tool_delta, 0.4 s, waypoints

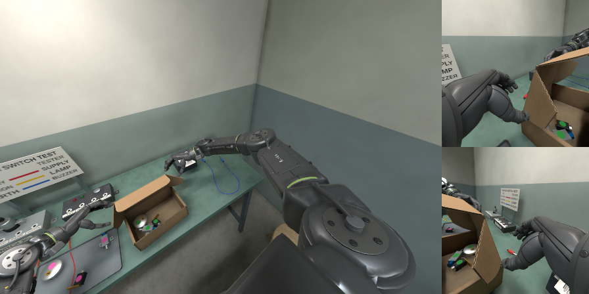R -223 526 451, -43 74 -52, -90 -33 28, 52, tips 12 7 105, 17 71 106, 3 72 105, -11 72 102, -23 74 92. L -409 530 255, 55 72 42, 26 33 -91, 52, tips 12 -7 105, 18 -72 105, 3 -72 105, -11 -72 102, -23 -73 92. Base. Camera 1503, 0 64 77, 100 0 0

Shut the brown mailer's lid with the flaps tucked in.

R507495506499499501499t500500500i500500500m500500500r500500500 L507501506501499501501t500500500i500500500m500500500r500500500 B500500500
